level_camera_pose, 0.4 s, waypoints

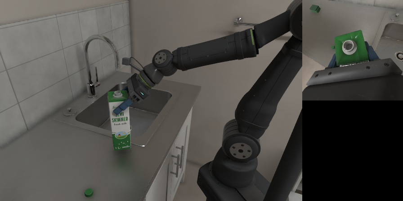R -119 399 652, -75 64 -14, -20 -1 98, 66. Camera 783, 0 50 86, 100 0 0
R470600413425564486480499598066

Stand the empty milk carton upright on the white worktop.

R465605399426564480474500596057
